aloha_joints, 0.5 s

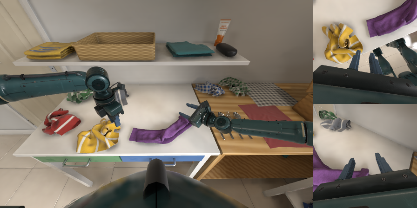R joints 72 56 -109 104 130 19 105, 547 -161 921, 75 57 -33, 66 -66 36, 59. L joints 94 47 -98 114 90 -84 28, 411 178 985, 0 0 -100, -63 -78 -1, 26. Torso joints 436. Base. Head 0 43. Camera 112 0 1369, 73 0 -68, 0 -100 0
[1.645, 0.826, -1.718, 1.993, 1.575, -1.469, 0.482, 0.23, 1.257, 0.984, -1.907, 1.808, 2.267, 0.330, 1.832, 0.53, 0.436, 0.000, 0.000, 0.000, 0.000, 0.750]

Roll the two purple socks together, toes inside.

[1.645, 0.826, -1.718, 1.993, 1.575, -1.469, 0.482, 0.23, 1.277, 0.975, -1.959, 1.812, 2.596, 0.351, 1.918, 0.53, 0.436, 0.000, 0.000, 0.000, 0.002, 0.748]
